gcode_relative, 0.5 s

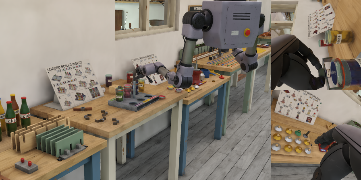R 496 -330 317, 6 0 -100, 100 0 6, 96, tips 15 -12 123, 26 105 124, 5 106 125, -16 106 122, -40 102 103. L 574 312 154, 70 43 -57, -63 75 -21, 6, tips 16 -31 124, 21 -58 126, 5 -45 62, -12 -43 56, -28 -40 51. Base. Camera -1447 1308 709, 86 -42 -28, -44 -90 2

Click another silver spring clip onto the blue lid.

T2 G91 G1 X-5.7 Y-1.0 Z-33.9 A-0.4 B1.3 C0.0 S0.0
